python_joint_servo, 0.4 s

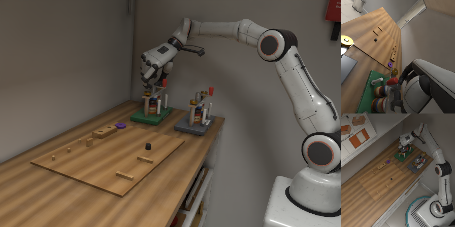R joints 22 33 60 13 96 -139, 735 -117 988, 28 -3 -96, 23 97 4, 9, tips 24 45 153, 25 87 156, 9 64 89, -14 60 80, -31 59 72. Torso joints 363. Base. Camera 168 930 1276, 39 -87 -31, -90 -43 9
arm.servo_j([0.392, 0.582, 1.052, 0.223, 1.680, -2.420])
arm.gripper.move(0.009)
arm.move_thumb(0.024, 0.045, 0.153)
arm.move_index(0.025, 0.087, 0.156)
arm.move_middle(0.009, 0.064, 0.089)
arm.move_ring(-0.014, 0.060, 0.080)
arm.move_little(-0.031, 0.059, 0.072)
torso.move(0.363)
base.move(0.000, 0.000, 0.000)

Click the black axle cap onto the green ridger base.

arm.servo_j([0.392, 0.579, 1.011, 0.200, 1.724, -2.409])
arm.gripper.move(0.011)
arm.move_thumb(0.024, 0.043, 0.154)
arm.move_index(0.025, 0.089, 0.155)
arm.move_middle(0.009, 0.062, 0.099)
arm.move_ring(-0.014, 0.059, 0.085)
arm.move_little(-0.031, 0.058, 0.077)
